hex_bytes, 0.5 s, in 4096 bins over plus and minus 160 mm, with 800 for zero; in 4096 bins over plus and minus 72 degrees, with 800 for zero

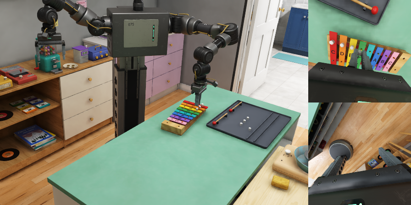R -493 542 1569, 0 100 0, -95 0 -30, 110. L 288 804 1657, 0 100 0, -50 0 -86, 13. Base. Camera 1688, 2 44 90, 100 -5 0

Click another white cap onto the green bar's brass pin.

8008008008008008000007A984992B800800800FFF800800800
